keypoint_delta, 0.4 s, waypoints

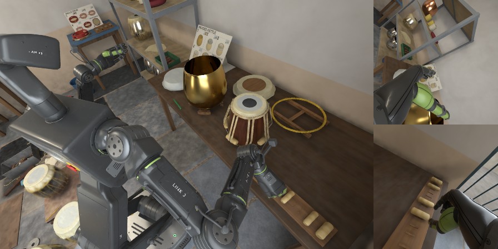R 230 743 263, 20 97 12, 54 0 -84, 15, tips 15 26 124, 15 68 125, 7 43 74, -10 40 66, -22 39 60. L -385 330 844, 96 -11 27, 25 -17 -95, 96, tips 15 12 123, 21 -106 124, 4 -106 125, -13 -107 122, -28 -104 102. Base. Camera 821, -13 74 66, 98 17 0

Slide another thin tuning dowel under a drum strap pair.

R507550506497500504501500496t500500500i500500500m500500500r500500500l500500500 L500500500501500500501500500 B500500500
